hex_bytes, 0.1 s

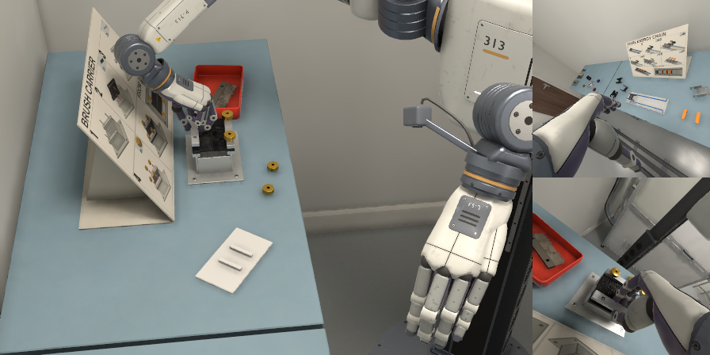R -161 1043 1342, 1 100 1, 100 -1 8, 11, tips 15 30 124, 24 56 125, 6 57 125, -10 43 56, -22 42 51. L 192 713 596, 0 100 0, 52 0 85, 96, tips 15 12 123, 21 -106 124, 4 -106 125, -13 -107 122, -28 -104 102. Camera 1998, -1 66 75, 100 1 0

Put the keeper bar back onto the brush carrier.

7FC7FD817800800800FFF800800800800800800800800800800800800800800800800800800800800800000800800800800800800800800800800800800800800800
